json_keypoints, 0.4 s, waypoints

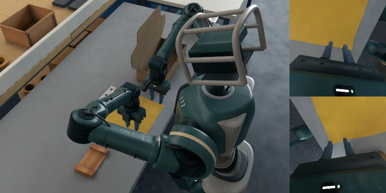R 309 -166 47, -1 0 -100, 100 -8 -1, 35. L 338 24 49, 0 0 -100, -100 8 0, 33. Base. Camera -58 711 1046, 31 -63 -72, -90 -43 -1
{"right": {"points": [310.0, -165.9, 166.6, 282.0, -163.7, 46.8, 336.5, -168.3, 46.4]}, "left": {"points": [338.4, 24.5, 169.5, 312.0, 26.6, 49.4, 364.8, 22.2, 49.5]}, "base": [0.0, 0.0, 0.000]}

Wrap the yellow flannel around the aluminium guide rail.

{"right": {"points": [305.7, -164.7, 137.6, 277.7, -162.4, 17.8, 332.2, -166.9, 17.4]}, "left": {"points": [301.8, 28.9, 141.9, 275.6, 30.9, 21.8, 328.4, 26.4, 21.9]}}
